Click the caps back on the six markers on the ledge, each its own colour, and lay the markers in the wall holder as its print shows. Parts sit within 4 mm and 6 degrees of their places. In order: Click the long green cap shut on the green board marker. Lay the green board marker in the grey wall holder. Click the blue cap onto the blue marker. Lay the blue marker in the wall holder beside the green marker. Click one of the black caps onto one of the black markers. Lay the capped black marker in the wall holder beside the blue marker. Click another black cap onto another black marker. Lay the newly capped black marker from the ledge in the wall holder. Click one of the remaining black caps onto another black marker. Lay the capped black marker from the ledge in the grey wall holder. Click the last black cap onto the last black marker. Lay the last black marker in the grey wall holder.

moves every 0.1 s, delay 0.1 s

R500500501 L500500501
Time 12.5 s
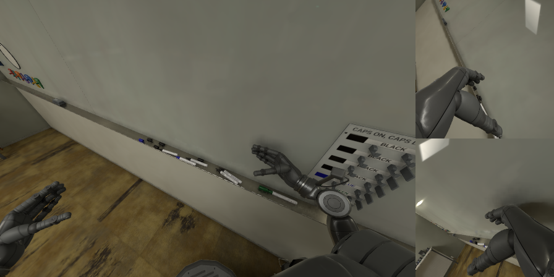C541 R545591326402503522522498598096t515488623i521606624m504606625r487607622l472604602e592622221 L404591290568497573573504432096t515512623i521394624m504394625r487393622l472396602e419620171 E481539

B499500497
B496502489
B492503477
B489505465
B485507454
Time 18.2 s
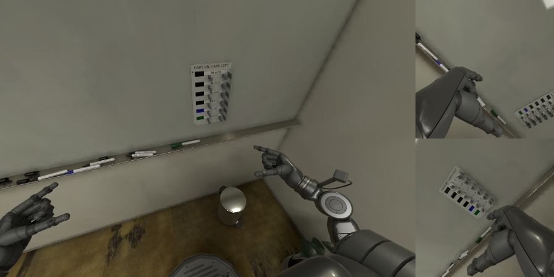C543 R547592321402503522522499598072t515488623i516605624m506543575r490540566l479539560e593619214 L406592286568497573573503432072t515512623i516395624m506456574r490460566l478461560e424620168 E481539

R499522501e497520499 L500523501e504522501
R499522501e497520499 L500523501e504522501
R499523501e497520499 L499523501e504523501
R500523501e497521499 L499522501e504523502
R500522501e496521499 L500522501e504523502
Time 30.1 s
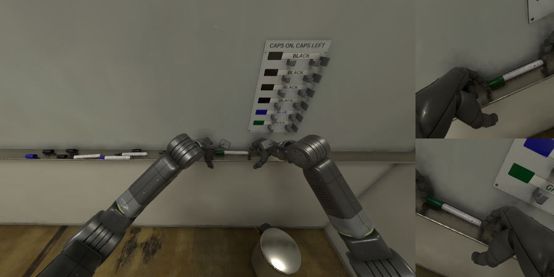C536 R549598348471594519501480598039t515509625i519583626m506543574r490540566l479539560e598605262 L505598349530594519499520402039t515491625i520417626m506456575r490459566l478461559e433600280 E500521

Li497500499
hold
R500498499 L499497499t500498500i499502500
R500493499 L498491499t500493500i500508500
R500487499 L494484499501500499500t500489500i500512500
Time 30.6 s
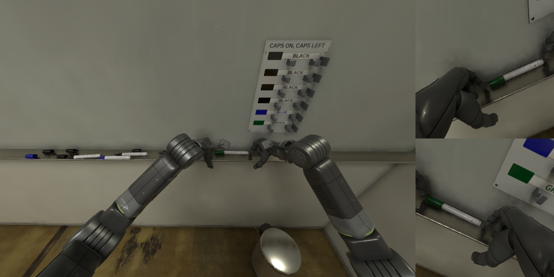C536 R549598348471594519501480598040t515509625i515584625m506543574r490540566l479539560e598605262 L505598349530594519499520402039t515491625i515416625m506456575r490459566l478461559e433600280 E500521

R500483499 L478477499504502493500t500489500i500512500
R498484499 L460477500508504487500t500490500i500510500
R487488500500501497500 L447482504510505483500t500491500i500505500
R474493500500501495500 L447489507510505483500t500497500i500504500
R462496500500501493500 L466495505506503489500
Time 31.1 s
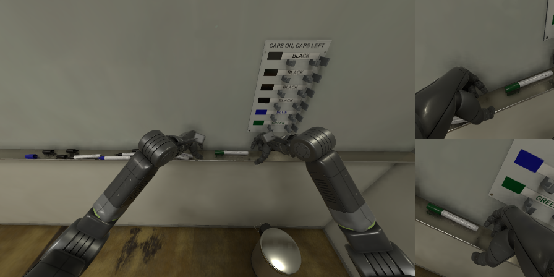C536 R548592349472594519501480598040t515509625i515584625m506543574r490540566l479539560e597601266 L492588350544586525498529404017t515476625i515432626m506456575r490459566l478461559e421602274 E500521

R459498500500502493500 L486497502t500493498i501509498m500500498r500500499
R462500500501502493500 Lt500498500i500501500m500500499
R471503499501502494500 Li499499500
R483506499500501496500 Lm500500501
R493509499 Lr500500501
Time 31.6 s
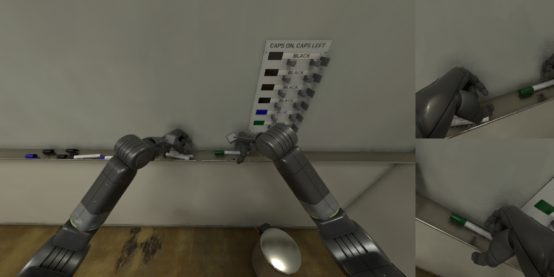C536 R530592349484597521502480598040t515509625i515584625m506543574r490540566l479539560e585599275 L484587351553580528499534406011t515472624i516435625m506456573r490460566l478461559e414605269 E500521

R500509500 L501499499
R501507498
R501503494
R500500490
R500499488
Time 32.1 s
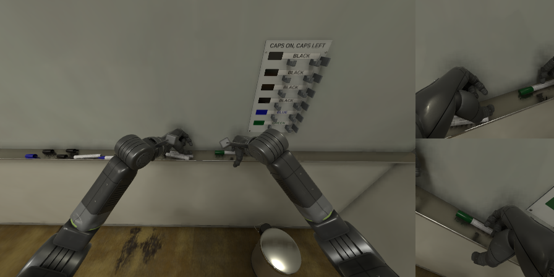C536 R529596348485597520502480598040t515509625i515584625m506543574r490540566l479539560e584601274 L484587351553580528499534406013t515473625i515434625m506456574r490460566l478461559e414605269 E500521

R500500488
R500500488
R500499488
R500495493497500500500i500499501
R500489499495500500500
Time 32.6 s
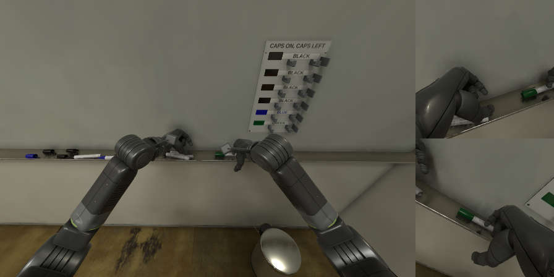C536 R529596343485597520502480598040t515509625i515584625m506543574r490540566l479539560e586603272 L484587352553580528499534406013t515473625i515434625m506456574r490460566l478461559e414605269 E500521

R500486506493500500500
R500488511493500500500
R500493509
R500497503498500500500
hold
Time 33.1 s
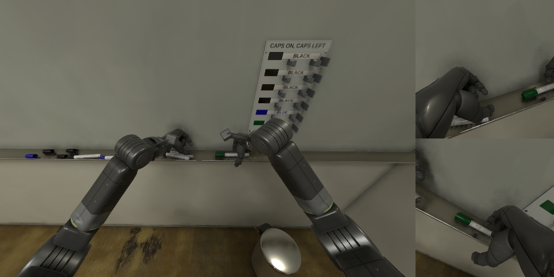C536 R529592345485598511502489599040t515509625i515584626m506543574r490540566l479539560e582597277 L484587351553580528499534406013t515473625i515434625m506456574r490460566l478461559e414605269 E500521

R500498499
hold
L500499499
hold
R501499500 L501499499
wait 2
R501499499
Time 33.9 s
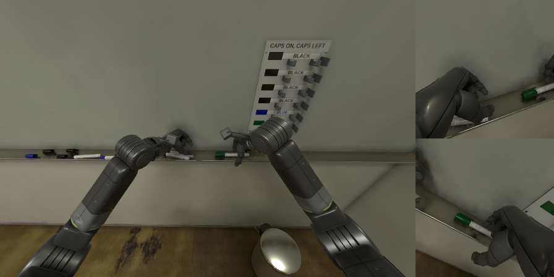C536 R529592346485598510502490599040t515509625i515584626m506543574r490540566l479539560e582597277 L485587351553580528499534406013t515473625i515434625m506456574r490460566l478461559e415605269 E500521

hold
hold
R500498501t500505500i500497500
R500497504501500500500t500510500i500492500
R500496506t500511500i500491500
R501497507502499500500t500510500i500489500
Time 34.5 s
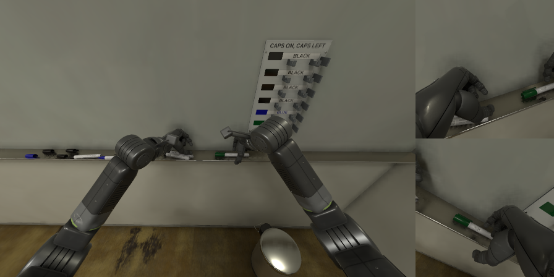C536 R529591347485598511502489599031t515515625i515579626m506543574r490540566l479539560e582597278 L485587351553580528499534406013t515473625i515434625m506456574r490460566l478461559e415605269 E500521

R501498508t500509500i500487500
R501498508t500509500i500492500
R500498508501500500500t500503500i500493499
R500499508t500504499i500497499
R500501507502500500500t500504498i501492498m500500499r500500499l500500499
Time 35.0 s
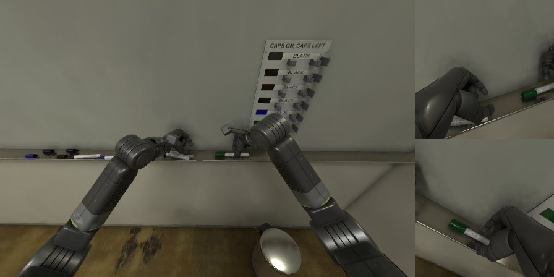C536 R529591351485598513501487599013t515527625i515566626m506543574r490540566l479539560e582596278 L485587351553580528499534406013t515473625i515434625m506456574r490460566l478461559e415605269 E500521

R501502505t500502500i500499500m501500500r500501500
R501506502t500504499i501495499r500500499
R500508500t501512497i502489496m500500497r500500498l501501498
R500511499t499499500i499502500m499500500r500500501l501500500
R500510499r500500501l500500501
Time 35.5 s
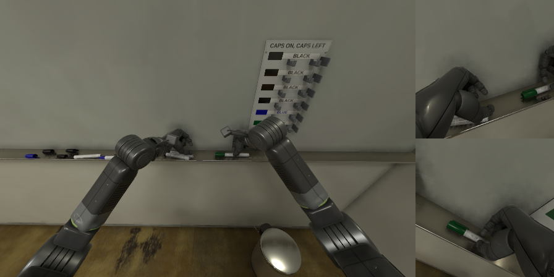C536 R529594353485598514501486599000t516536622i517555623m507543572r490540565l479539558e581597278 L485587351553580528499534406013t515473625i515434625m506456574r490460566l478461559e415605269 E500521

R501507498496500500500t499493502m500500502
R500503498492500500500
R500501498490500500500
R500501498490500500500
R500501498493500500500
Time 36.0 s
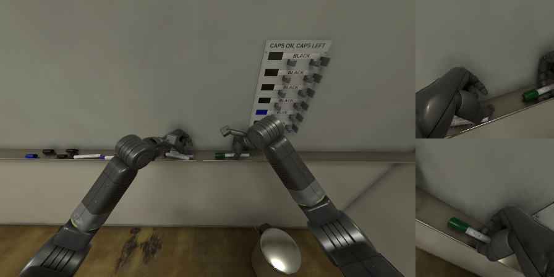C536 R530597353485599503501497600009t515530624i515564625m506544574r490540566l478539560e580596278 L485587351553580528499534406013t515473625i515434625m506456574r490460566l478461559e415605269 E500521

hold
hold
Rt500498501
Rt500497501
Rt500503501i500497501
Rt500504500
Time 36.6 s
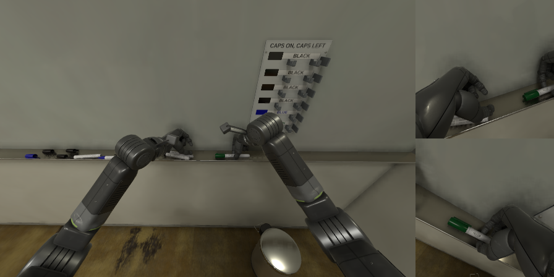C536 R530597352485599499501501600007t515531624i515564625m506544574r490540566l478539560e579595280 L485587351553580528499534406013t515473625i515434625m506456574r490460566l478461559e415605269 E500521

Rt500505500i501495500
Rt500505500i501493500
Rt500502500i501495499
Rt500506498i501492497m500500499r500500499l501500499
Rt501511496i502488495m500500497r500500497l501500497
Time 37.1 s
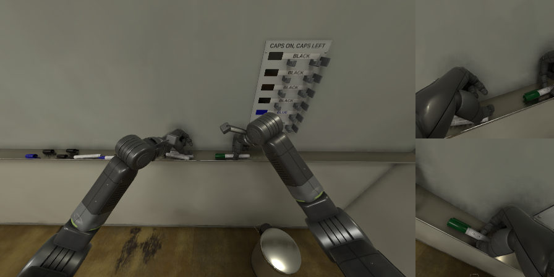C536 R530597352485599499501501600003t515534625i516560626m506543574r490540566l478539560e579595280 L485587351553580528499534406013t515473625i515434625m506456574r490460566l478461559e415605269 E500521

Rt501513496i502488496
R500498499m500500497r500500497l501500497
R500495499m500500497r500500497l501500498
R500490498t501513496m500500497r500500497l500500498
R500484498m500500497r500500497l500500498
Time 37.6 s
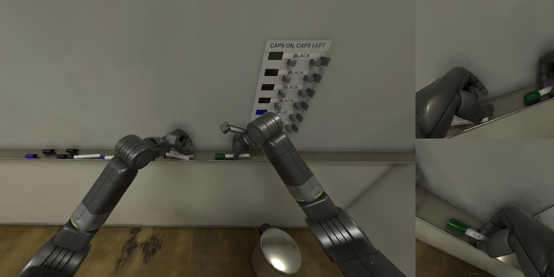C536 R530597352485599499501501600002t515535625i516560626m506544570r490540562l479539556e579595280 L485587351553580528499534406013t515473625i515434625m506456574r490460566l478461559e415605269 E500521

R500483497504500500500
R501484496511500500500t502512496m500500497r500501497l500501498
R501487495517500500500
R501488494520500500500
R500491495516500500500m500500497r499501498l500501498
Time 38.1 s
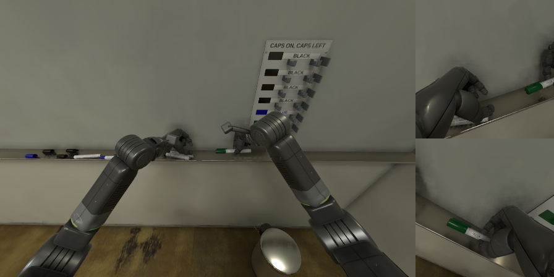C536 R530589351485598515501485599002t515535624i516560626m507544566r491541558l479540553e581595279 L485587351553580528499534406013t515473625i515434625m506456574r490460566l478461559e415605269 E500521

R500494497508500500500
L500499499
Rm500501499r500502499l500501499
hold
R501498498
R503494496
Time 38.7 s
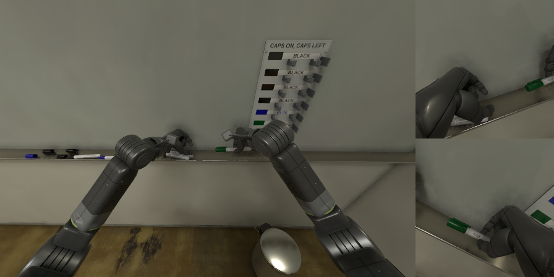C536 R530588351485596526501474597002t515535624i516560626m507545563r490543556l478542551e584598276 L485587351553580528499534406013t515473625i515434625m506456574r490460566l478461559e415605269 E500521

R506488493499500500500
R509482490498500500500
R511480488
R511479487e509489503
R511479487499500501500
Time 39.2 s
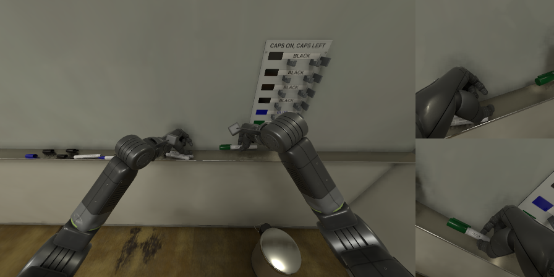C536 R533581347485596524501476597002t515535624i516560626m507545563r490543556l478542550e585595277 L485587351553580528499534406013t515473625i515434625m506456574r490460566l478461559e415605269 E500521

R511478488500501501500
R511477488
R511478487502501500500
R511477487504500500500
R511479488505500500500
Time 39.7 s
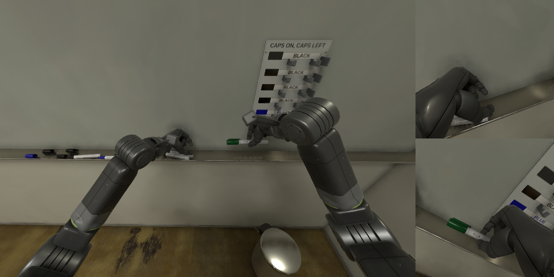C536 R539570341485595526503474597002t515535624i516560626m507545563r490543556l478542550e589590278 L485587351553580528499534406013t515473625i515434625m506456574r490460566l478461559e415605269 E500521

R512478488506500500500
R512479489507501500500
R513479489508501500500
R514480490510501500500
R516481491511500500500
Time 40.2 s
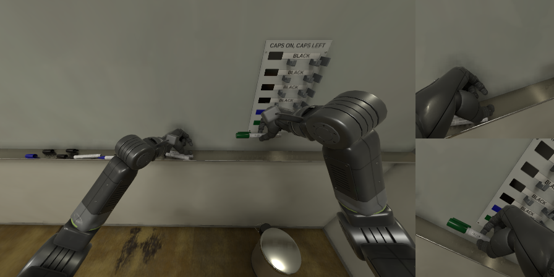C536 R545560336485592537503463593002t515535624i516560626m507545563r490543556l478542550e594588277 L485587351553580528499534406013t515473625i515434625m506456574r490460566l478461559e414605269 E500521

R519485494512500500500
R522489498514500500500
R523496502515501500500
R523503505516501500500
R521509507517501500500
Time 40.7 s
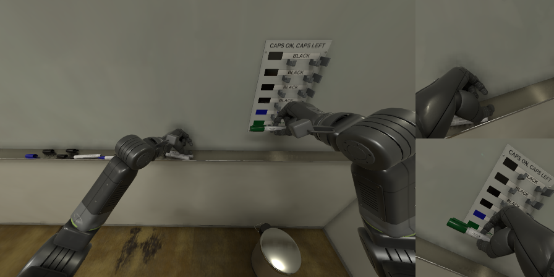C536 R555555336485581557504442582002t515535624i516560626m507545563r490543556l478542550e602592269 L485587351553580528499534406013t515473625i515434625m506456574r490460566l478461559e414605269 E500521

R520513508518500500500
R518515509519500500500
R517516509520501500500
R513515507519501500500
R510511505515500500500
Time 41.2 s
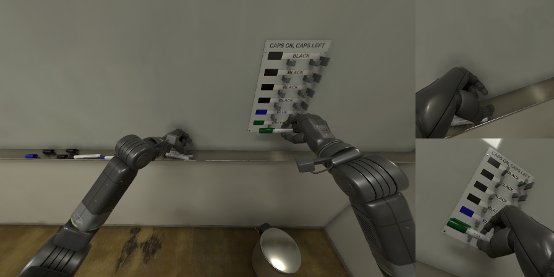C536 R565561341486558580504420559002t515535624i516560626m507545563r490543556l478542550e607608249 L484587351553580528499534406013t515473625i515434625m506456574r490460566l478461559e414605269 E500521

R505506503509500500500
hold
hold
hold
Rt503512496
hold
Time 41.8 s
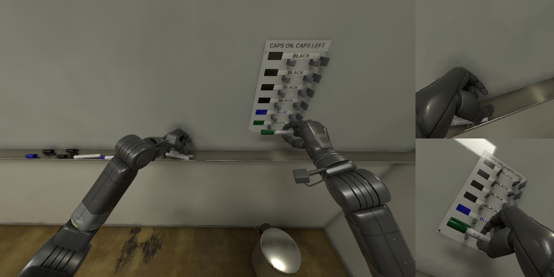C536 R567563343486549586504414550002t515535624i516560626m507545563r490543556l478542550e605614242 L485587351553580528499534406013t515473625i515434625m506456574r490460566l478461559e414605269 E500521

hold
R499498498
hold
R499498499501500500500
hold
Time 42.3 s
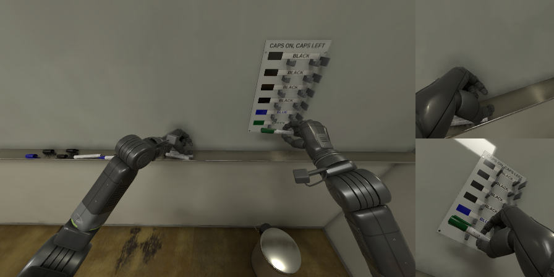C536 R567563343486549586504414550002t517535624i516560626m507545563r490543556l478542550e605614242 L485587351553580528499534406013t515473625i515434625m506456574r490460566l478461559e414605269 E500521

hold
R499499506
R498498514
R497498519
R497498518t500512496
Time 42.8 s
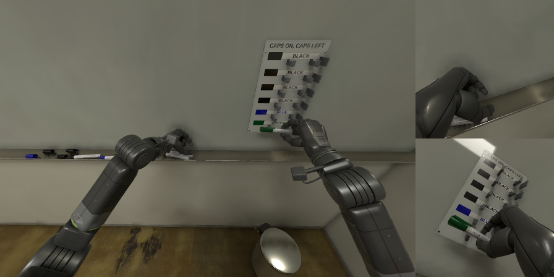C536 R567563346486549586505413550002t517535624i516560626m507545563r490543556l478542550e604614244 L485587351553580528499534406013t515473625i515434625m506456574r490460566l478461559e414605270 E500521

R499499516
R499500514
R500503509
R500507504
R500508500
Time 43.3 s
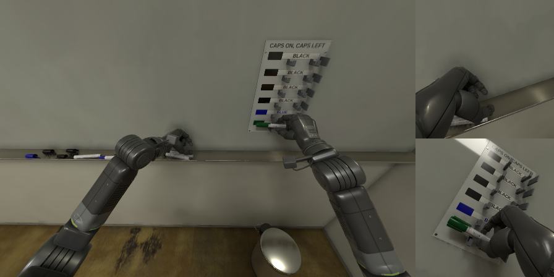C536 R566564354486549586504413550002t516535624i516560626m507545563r490543556l478542550e601613249 L485587351553580528499534406013t515473625i515434625m506456574r490460566l478461559e414605269 E500521

R500507499e501502495
R500504499
hold
hold
hold
